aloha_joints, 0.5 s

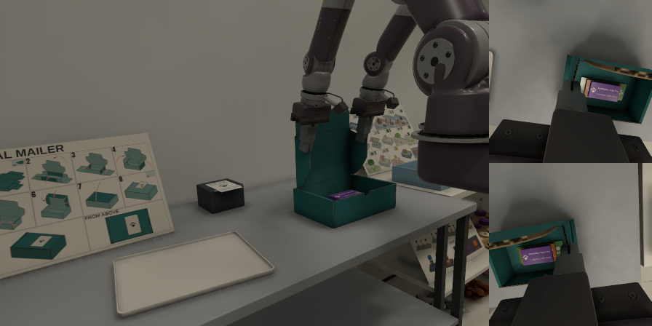R joints -11 27 15 102 -9 21 19, 501 -113 1002, 26 -1 -97, 1 -100 1, 2. L joints -11 27 13 104 -9 21 19, 499 114 1004, 26 0 -97, -1 -100 -1, 2. Torso joints 759. Base. Camera -204 710 1153, 85 -48 -20, -50 -86 -7
[-0.198, 0.473, 0.235, 1.818, -0.159, 0.360, 0.325, 0.02, -0.200, 0.466, 0.266, 1.788, -0.162, 0.367, 0.328, 0.02, 0.759, 0.000, 0.000, 0.000]

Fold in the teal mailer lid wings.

[-0.252, 0.483, 0.247, 1.775, -0.293, 0.413, 0.729, 0.00, -0.252, 0.469, 0.285, 1.753, -0.304, 0.407, 0.740, 0.00, 0.759, 0.000, 0.000, 0.000]
